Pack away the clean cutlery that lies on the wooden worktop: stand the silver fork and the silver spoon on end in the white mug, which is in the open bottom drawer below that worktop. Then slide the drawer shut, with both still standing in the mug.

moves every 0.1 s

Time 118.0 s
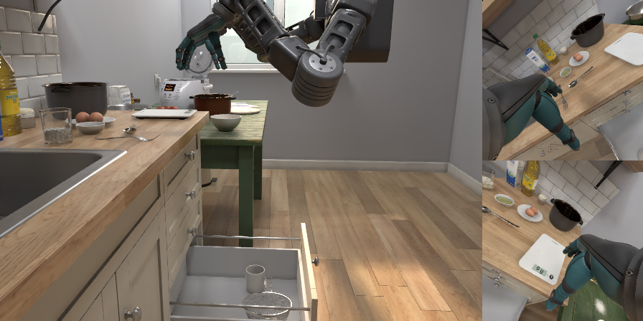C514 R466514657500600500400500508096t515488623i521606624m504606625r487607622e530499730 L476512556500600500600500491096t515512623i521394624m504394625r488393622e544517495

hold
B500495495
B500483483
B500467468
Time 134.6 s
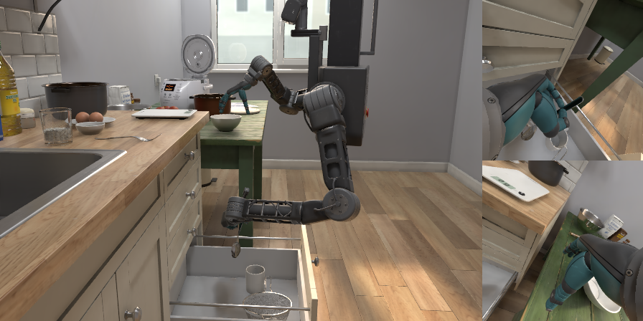C514 R495564712495600495401495515096t515488623i521606624m504606625r487607622e563563778 L505663638552558562583483446000t518464607i519446608m506457568r490459561e578615555

L533525538512502502500
L529527536511502502500
L527528534511502502500
L527530534511502502500e506507524
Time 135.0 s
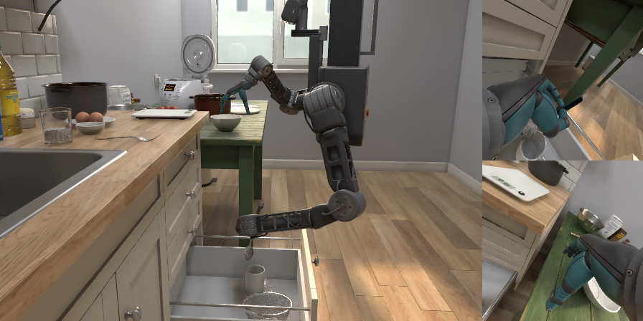C514 R495564712495600495401495515096t515488623i521606624m504606625r487607622e563563778 L518674654553548570581495442000t518464607i519446608m506457568r490459561e585618566

L526530532510502502500e496506515
L516519520506501501500e493504506
R499500499 L504507505
hold
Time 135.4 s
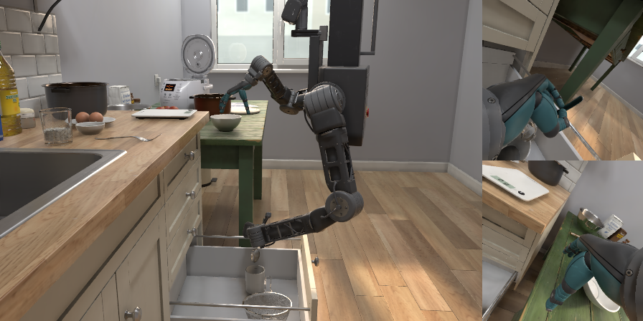C514 R495564712495600495401495515096t515488623i521606624m504606625r487607622e563563778 L523681661553543573581500441000t518464607i519446608m506457568r490459561e583620570

hold
hold
L501500501
hold
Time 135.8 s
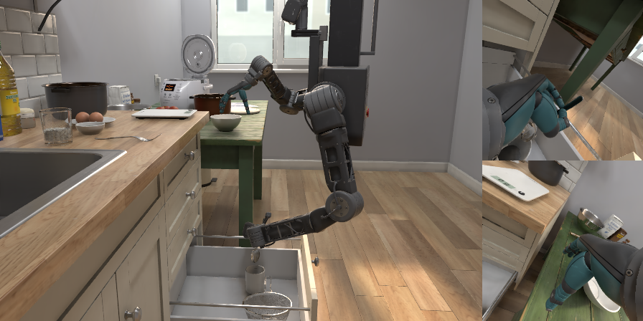C514 R495564712495600495401495515096t515488623i521606624m504606625r487607622e562563778 L523681661553543573581500441000t518464607i519446608m506457568r490459561e584620570

L500500500
hold
hold
hold
L503510500496501503500
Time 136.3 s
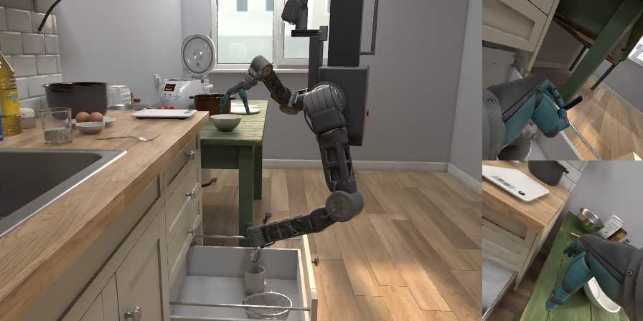C514 R495564712495600495401495515096t515488623i521606624m504606625r487607622e563563778 L523681661553543573581500441000t518464607i519446608m506457568r490459561e584620570

L505519499493501505500
L503524498494500504500
L500525498e491503503
L498525497499500501500e485503501
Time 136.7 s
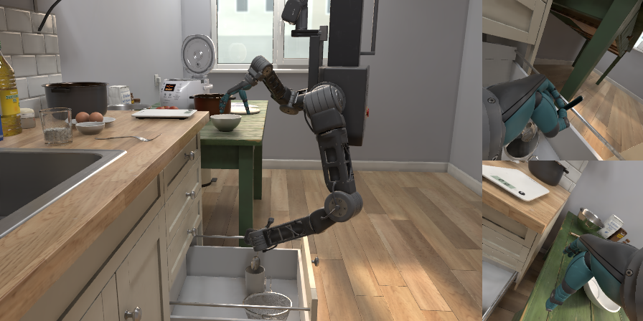C514 R496564712495600495401495515096t515488623i521606624m504606625r487607622e562564778 L525691661551551569580500440000t518464607i519446608m506457568r490459561e582620572

L497525496e485504505
L497526496e487504510
L497526497e485504510
L498523497e483503506
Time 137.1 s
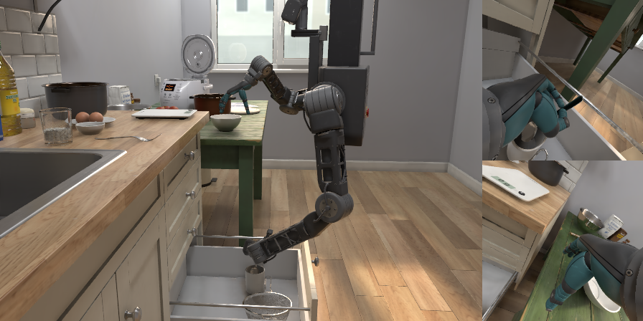C514 R495564712495600495401495515096t515488623i521606624m504606625r487607622e562563778 L523702659551551569580500440000t518464607i519446608m506457568r490459561e575622575

L498520497e486503507
L498517497e490503509
L499514499e492502509
L501508501
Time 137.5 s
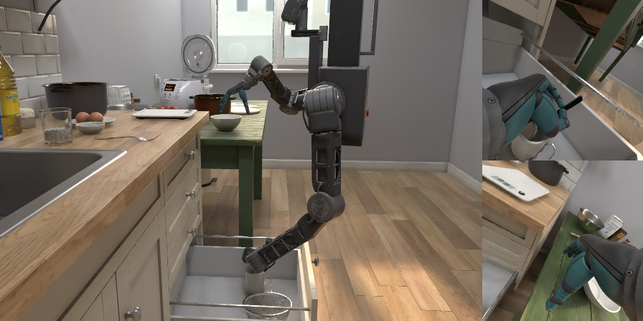C514 R495564712495600495401495515096t515488623i521606624m504606625r487607622e562564778 L523709658551551569580500440000t518464607i519446608m506457568r490459561e570623578

hold
L500500499
hold
hold
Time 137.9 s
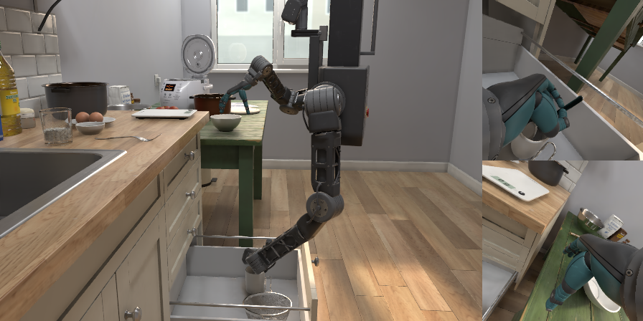C514 R495564712495600495401495515096t515488623i521606624m504606625r487607622e563564778 L523710658551552569580500440000t518464607i519446608m506457568r490459561e570623579

hold
hold
L499500500
hold
hold
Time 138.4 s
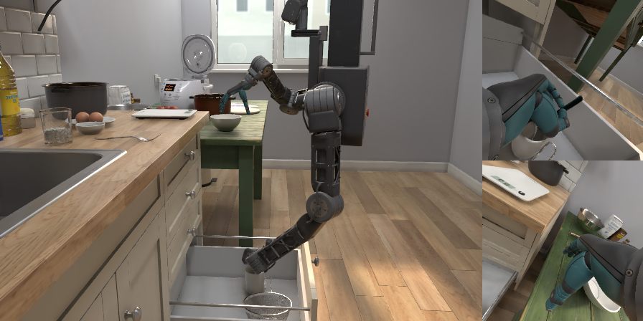C514 R495564712495600495401495515096t515488623i521606624m504606625r487607622e563564778 L523710658551552569580500440000t518464607i519446608m506457568r490459561e570623579

hold
L500499499t501498499
Lt500499500i500501500
L499499498t500501500i500499500
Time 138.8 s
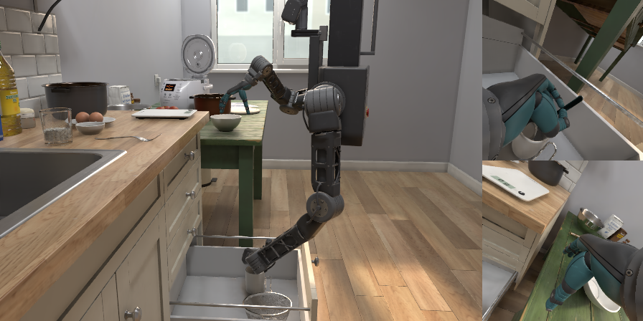C514 R495564712495600495401495515096t515488623i521606624m504606625r487607622e563564778 L523710658551552569580500440000t518465607i519446608m506457568r490459561e570623578

Lt500503500i500496500
L498498498t500506501i500494500
L498497497t499514500i498484500m500500503r500501502
L496493494500502500500t499510499i498487500m500500504r500501504
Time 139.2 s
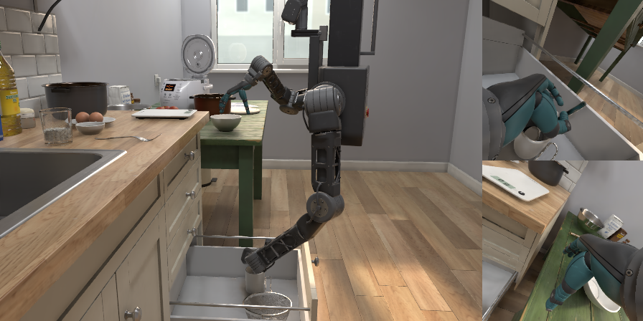C514 R495564712495600495401495515096t515488623i521606624m504606625r487607622e563564778 L522709657551552569580500440011t518472608i519437608m506457569r490459561e570623577

L493488491500503500500m500500504
L489480490500504500500m500500503r500500503
L488472490500506500500
L488463491500507500500
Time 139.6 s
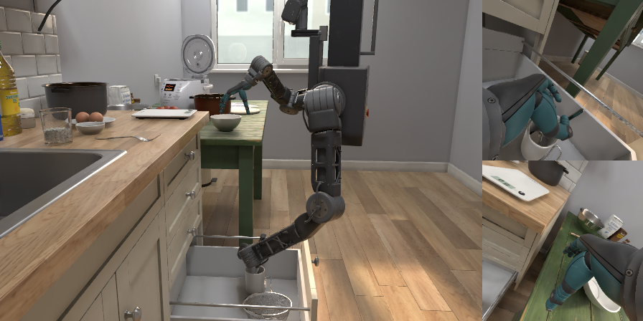C514 R495564712495600495401495515096t515488623i521606624m504606625r487607622e563564778 L518701653555552565576500435020t517478606i517429608m506457574r490460565e569621570

L488457492500508499500
L489452493499506498500
L490448493498504496500
L491448490497501495500
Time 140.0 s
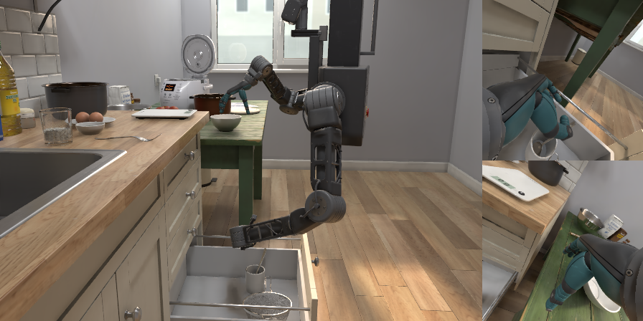C514 R495564712495600495401495515096t515488623i521606624m504606625r487607622e563564778 L514680649562552559570496429020t517478606i517429608m506457574r490460566e566617558

L491449488495498493500e492481466
L491449485494496491500
L490449484493494491500
L490449483493493491500
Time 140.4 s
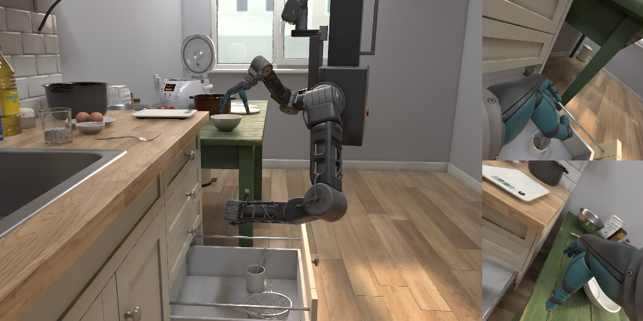C514 R495564712495600495401495515096t515488623i521606624m504606625r487607622e563564778 L510658643565550557573482434020t517478606i517429608m506457574r490460566e563608543

L491449483493493490500
L491449483492493490500
L491449483492493490500
L491449483493493490500
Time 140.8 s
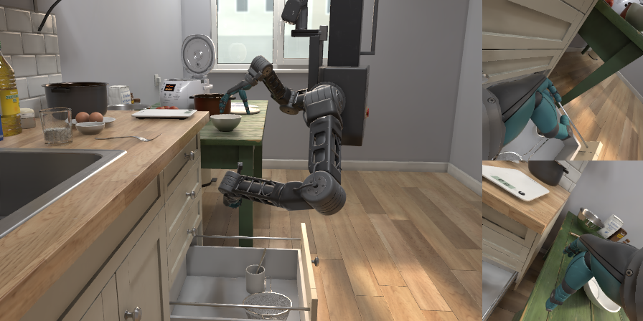C514 R495564712495600495401495515096t515488623i521606624m504606625r487607622e563564778 L506636635566548558575464445020t517478606i517429608m506457574r490460566e558596531

L491449484493493490500
L491449484493493490500
L491449483493494490500
L491450483492494490500
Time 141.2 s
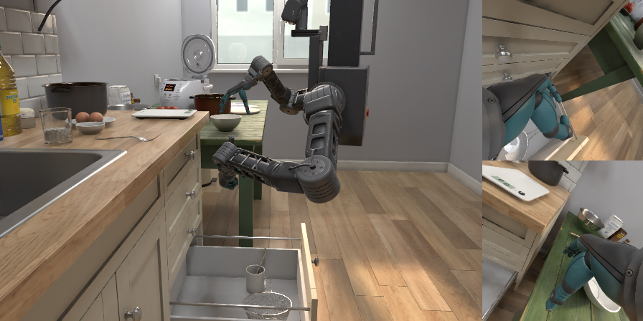C514 R495564712495600495401495515096t515488623i521606624m504606625r487607622e563564778 L502614628566545560574448458020t517478606i517429608m506457574r490460566e552583523

L491449483492493490500
L491449483493493491500
L491450483493492492500
L490451482492491494500
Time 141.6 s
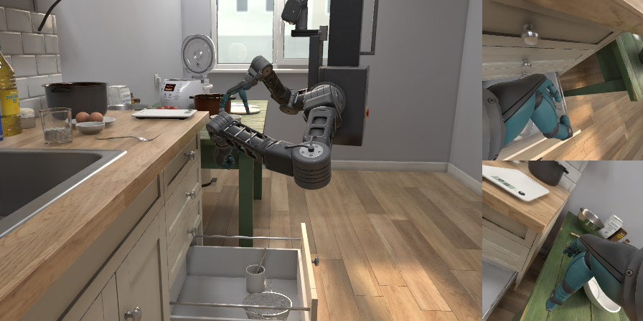C514 R495564712495600495401495515096t515488623i521606624m504606625r487607622e563564778 L498592620565544562570434473020t517478606i517429608m506457574r490460566e547573519

L489452481491490496500
L488453480491488498500
L487455480491487500500
L486456480490486502500
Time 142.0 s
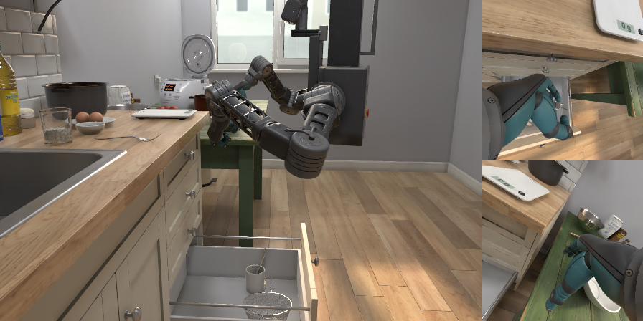C514 R495564712495600495401495515096t515488623i521606624m504606625r487607622e563564778 L493572612555551566571430496020t517478606i517429608m506457574r490460566e543565518

L486456480489485502500
L485455480490485502500
L485456480490485503500
L484458480489485503500
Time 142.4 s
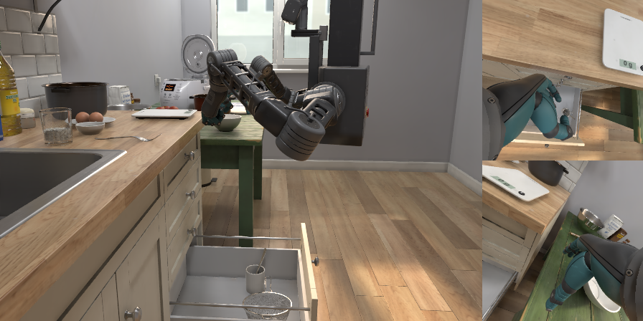C514 R495564712495600495401495515096t515488623i521606624m504606625r487607622e563563778 L485554603537563568571434523020t517478606i517429608m506457574r490460566e539552517

L483462480489486503500
L478469478488486502500
L473476477488486501500
L467485475487487501500
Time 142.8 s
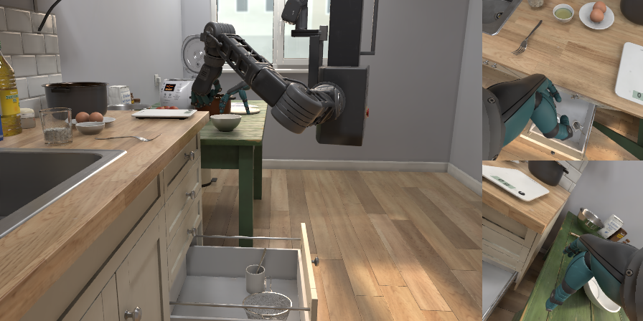C514 R495564712495600495401495515096t515488623i521606624m504606625r487607622e563563778 L475541593521576562565442549020t517478606i517429608m506457574r490460566e536534518

L463493474486487501500
L460497473486487500500
L458499473486487500500e489469514
L457501473485488500500
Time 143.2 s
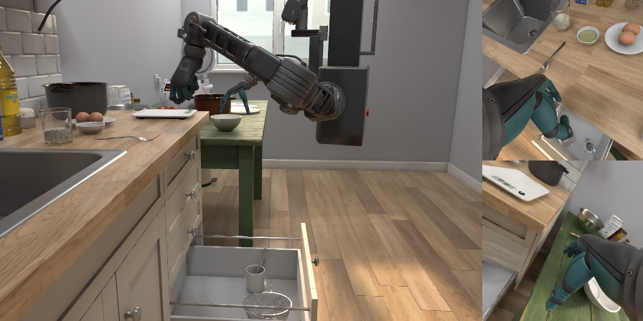C514 R495564712495600495401495515096t515488623i521606624m504606625r487607622e563563778 L458539581510587548554455571020t517478606i517429608m506457574r490460566e532519523

L457502473485488500500
L457501473486487501500
L457501473486487501500
L457502472485488500500
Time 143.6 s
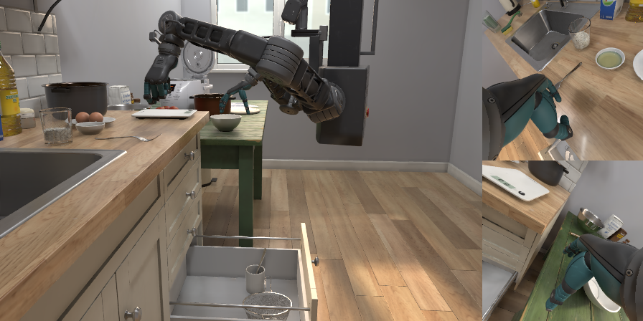C514 R495564712495600495401495515096t515488623i521606624m504606625r487607622e563563778 L439539568504595530538471588020t517478606i517429608m506457574r490460566e525506533

L457502472485488500500
L459504473486488501500
L462506473487489501500
L468511471488490500500
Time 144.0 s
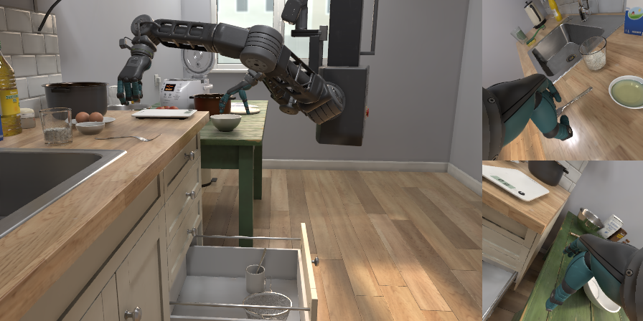C514 R495564712495600495401495515096t515488623i521606624m504606625r487607622e563563778 L422540555501600510522490597020t517478606i517429608m506457574r490460566e514500548

L474513472489491500500
L485510482
hold
L500502498499500501500
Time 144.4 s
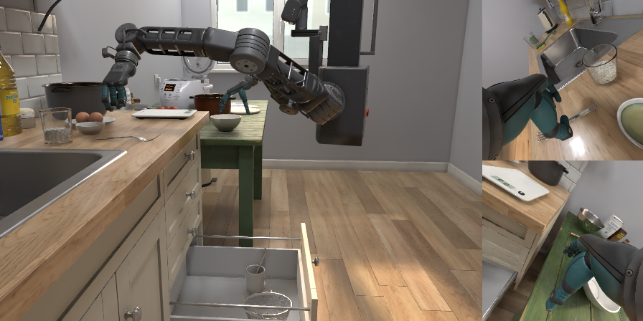C514 R495564712495600495401495515096t515488623i521606624m504606625r487607622e563563778 L415543547500600500514499599020t517478606i517429608m506457574r490460566e508502554

hold
hold
L500503500
L500516499
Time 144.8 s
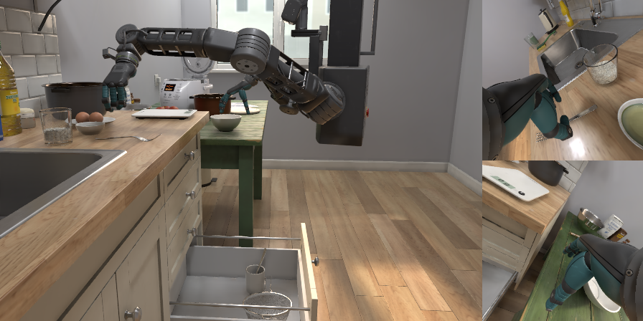C514 R495564712495600495401495515096t515488623i521606624m504606625r487607622e563563778 L415544547500600500514500599020t517478606i517429608m506457574r490460566e508502553

L501530498
L501535498
L501533498
L500528499
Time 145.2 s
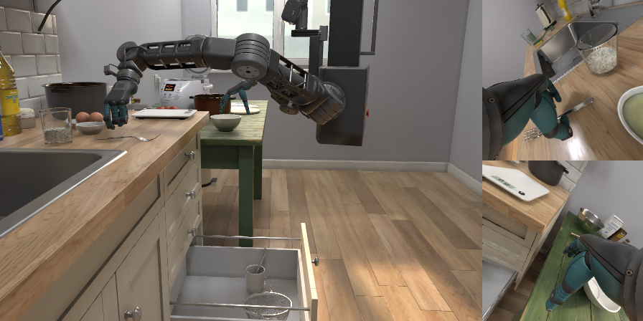C514 R495564712495600495401495515096t515488623i521606624m504606625r487607622e563563778 L415557546500600500514500599020t517478606i517429608m506457574r490460566e508506550

L500524499
L500515500501500500500
L500507500
L500503500
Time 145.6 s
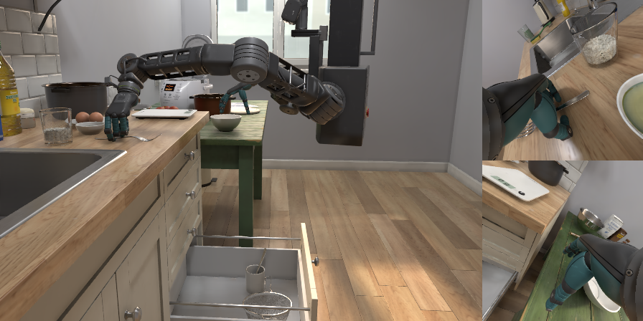C514 R495564712495600495401495515096t515488623i521606624m504606625r487607622e563563778 L415564546500600500514500599020t517478606i517429607m506457574r490460566e508508549

L500504500
Li499499501
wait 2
L501502501t500495500i500504501
hold
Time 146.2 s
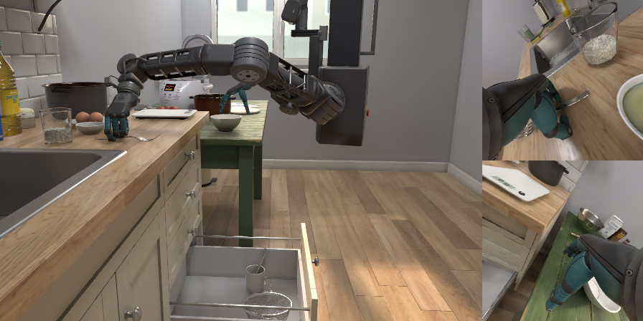C514 R495564712495600495401495515096t515488623i521606624m504606625r487607622e563564778 L415564546500600500514500599016t517475606i517431607m506457574r490460566e508508549

hold
Lt501498501i501504501
Li501504501
Lt501498500i501504501
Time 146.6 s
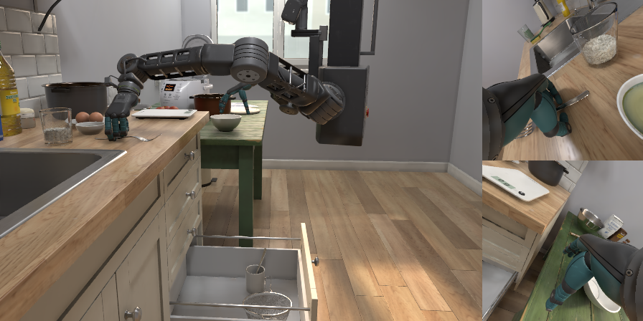C514 R495564712495600495401495515096t515488623i521606624m504606625r487607622e563563778 L415564546500600500514500599011t517472607i518436607m506457574r490460566e508508549

Lt501497500i500505501
Lt500496500
Li500505500
L501502501t500497500i500505500
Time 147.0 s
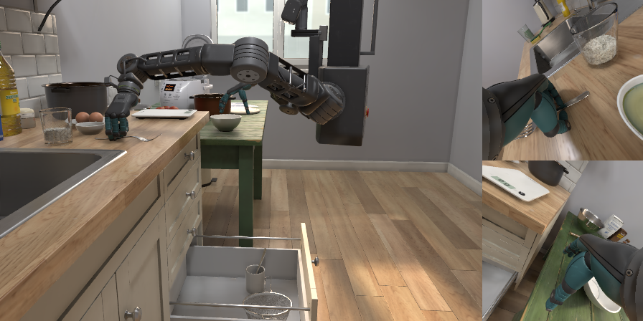C514 R495564712495600495401495515096t515488623i521606624m504606625r487607622e563563778 L415564546500600500514500599004t517468606i518441607m506457574r490460566e508508549

Lt500497500i500505500
Lt500497500i500504501
Lt500501500i500504501
Lt500499499i500501499
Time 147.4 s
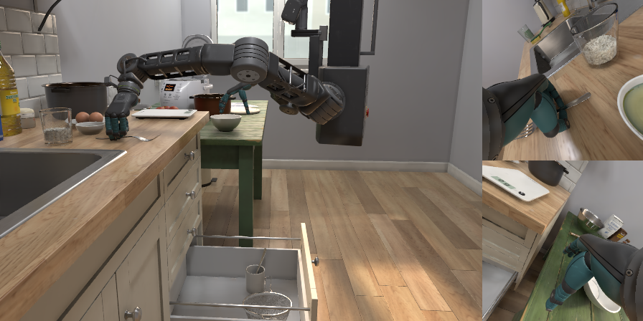C514 R495564711495600495401495515096t515488623i521606624m504606625r487607622e563563778 L415564546500600500514500599001t517467607i519445608m506457574r490460566e508508549

Lt501495497i501504497m500500498r500500498
Lt501491495i501507495m500500497r500500497
Lm500500497r500500497
Lt501492497i502508497m500500497r500500497
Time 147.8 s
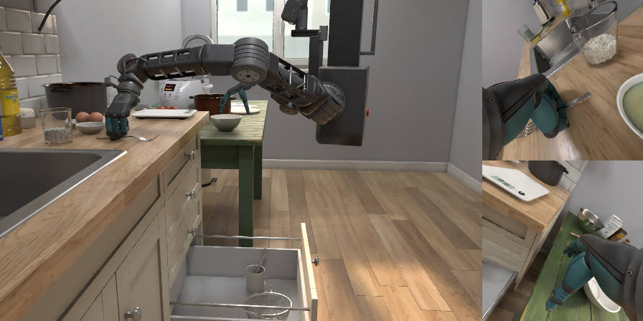C514 R495564712495600495401495515096t515488623i521606624m504606625r487607622e563563778 L415564546500600500514500599000t518464605i519446606m506457571r490460563e508508549

Lm500500497r500500497
L500502501t501492497m500500497r500500497
Li500508496m500500497r500500497
hold
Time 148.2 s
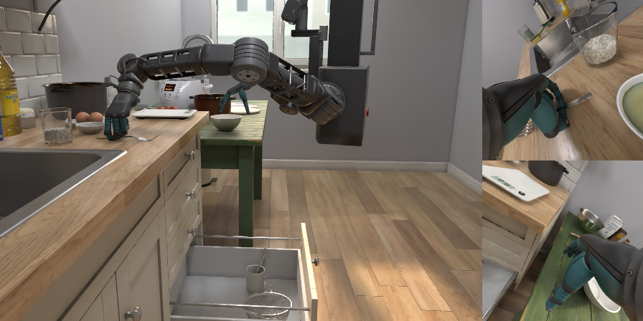C514 R495564712495600495401495515096t515488623i521606624m504606625r487607622e563563778 L415564546500600500514500599000t518465606i521446607m506457567r490460559e508508549

L500502500m500500497r500499498
L501497500
L501489500
L500480500m500499498r500499499
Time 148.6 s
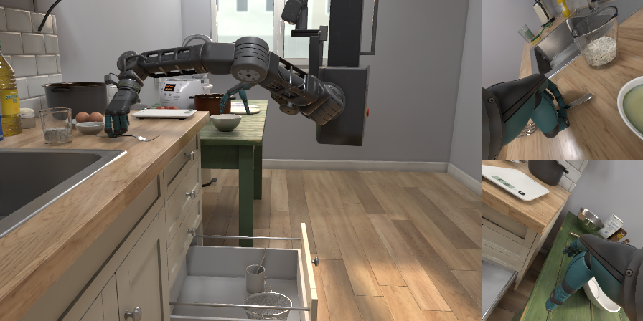C514 R495564712495600495401495515096t515488623i521606624m504606625r487607622e563564778 L415562546500600501514499599000t518464606i521447607m506456564r490459557e508508549

L498473499t501495498i499504498
L499469501t501498499i499502498m500499501r500499501
L502467504501501500500m500500503r500500502
L507467509504503500500i500502498m500501504r500501503
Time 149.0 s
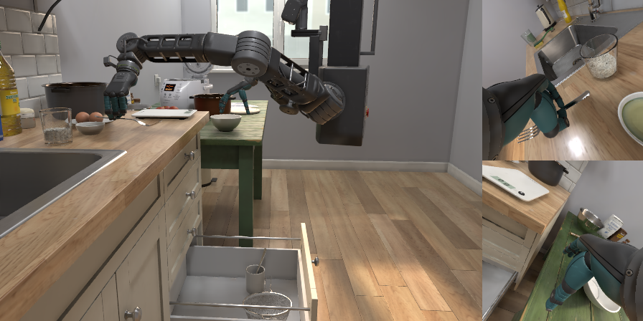C514 R495564712495600495401495515096t515488623i521606624m504606625r487607622e563563778 L416548547500600502515498599000t518464606i519447607m506456565r490458558e509504551

L513468515507504501500
L519472522509506502500t501497499i500503499m500500502r500501502
L525477529511508502500
L529481533513509502500m500500501
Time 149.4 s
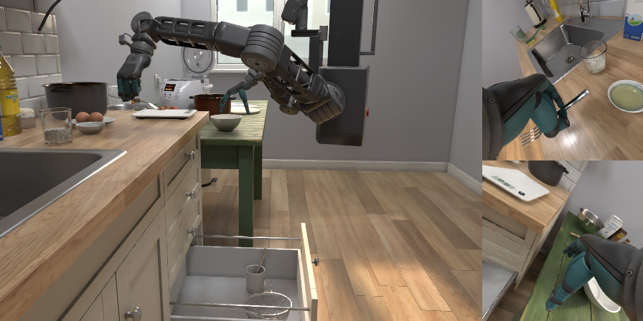C514 R495564712495600495401495515096t515488623i521606624m504606625r487607622e563563778 L424537558497599516525485596000t518464606i519447607m506456568r490459560e516500545

L531482535514509501500t501496499m500500501
L532482536515509501500
L531482537515509502500
L531483537515510502500
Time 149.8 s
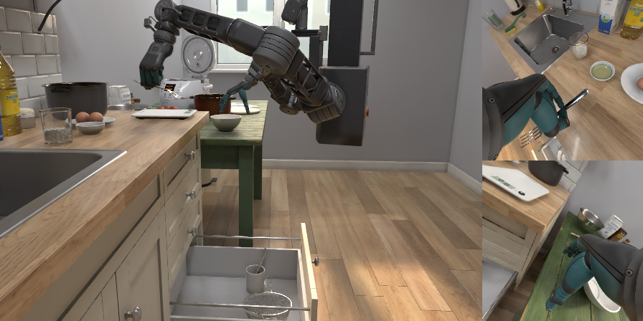C514 R495564712495600495401495515096t515488623i521606624m504606625r487607622e563563778 L438529575498593537539467586000t518464607i519447607m507456568r490459561e524501537

L531483537515510502500
L531483538515510502500
L531483538515510502500
L531484537515510501500
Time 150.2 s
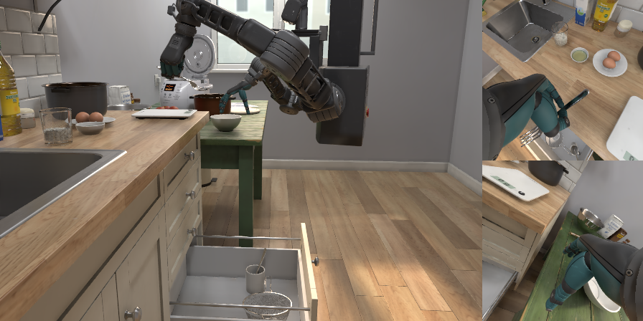C514 R495564712495600495401495515096t515488623i521606624m504606625r487607622e563563778 L452521592501583556552451570000t518464607i519447607m507456568r490459561e529505531

L531484537515509501500e505510491
L530487536515510501500e503513491
L528493532515510501500
L527504525514511501500
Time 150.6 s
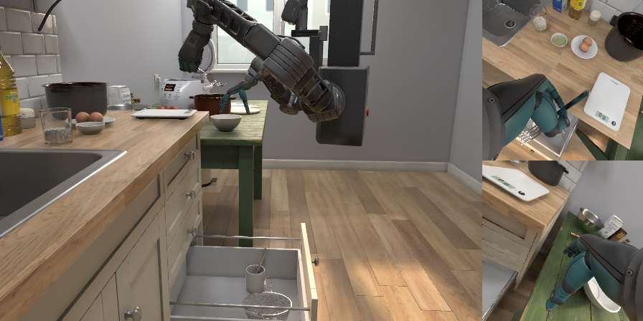C514 R495564712495600495401495515096t515488623i521606624m504606625r487607622e563564778 L465516607509569572562440550000t518464607i519447607m507456568r490459561e531509527

L526515518513512500500
L523528510512513498500
L521539504511513498500
L520546500510513498500
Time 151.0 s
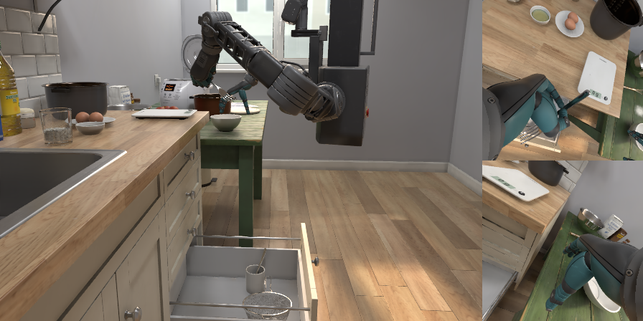C514 R495564712495600495401495515096t515488623i521606624m504606625r487607622e563564778 L475529612524556579568432527000t518464607i519447607m507456568r490459561e534525520

L521549498510514498500
L521551497510514497500
L521550497510514497500
L520550498509514498500e520552499
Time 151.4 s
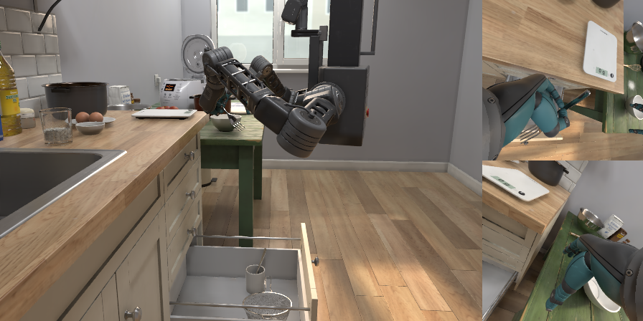C514 R495564712495600495401495515096t515488623i521606624m504606625r487607622e562564778 L485550611542542580569428502000t518464607i519447607m507456568r490459561e540552516

L520550498509514498500e524547501
L521550498509514497500e525541503
L521550498509514497500
L521550499509514498500
